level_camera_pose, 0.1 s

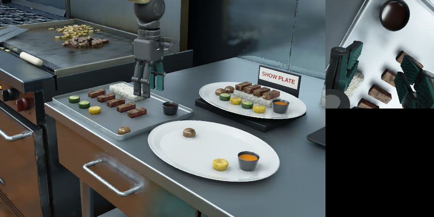R -34 389 1147, 0 100 0, -51 0 -86, 64. Camera 458, 1 37 93, 100 -2 0
R491597537500600500449500414064

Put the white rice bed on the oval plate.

R484597548500600500439500421064
